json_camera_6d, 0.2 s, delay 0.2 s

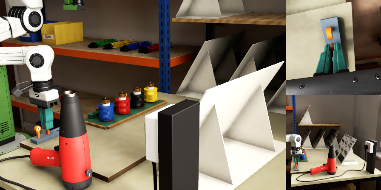R -318 99 1193, 3 96 28, -79 -15 60, 8. Base. Camera 484, -3 -96 -28
{"arm": {"position": [-0.318, 0.099, 1.193], "rotation": [-0.617, 0.241, -0.749, -0.786, -0.149, 0.599], "gripper": 0.008}, "base": [0.000, 0.000, 0.000]}

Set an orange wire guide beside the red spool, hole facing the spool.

{"arm": {"position": [-0.318, 0.072, 1.187], "rotation": [-0.617, 0.240, -0.749, -0.786, -0.149, 0.599], "gripper": 0.000}, "base": [0.000, 0.000, 0.000]}
